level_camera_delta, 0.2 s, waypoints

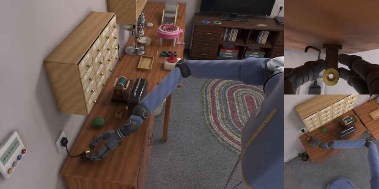R -275 1024 755, -84 46 -29, 33 -1 -94, 21, tips 0 -22 175, 15 21 178, -15 22 177. Camera 1074, 0 63 77, 100 0 0

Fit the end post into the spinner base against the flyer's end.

R501484500500500500485t500517493i500486495m500486495
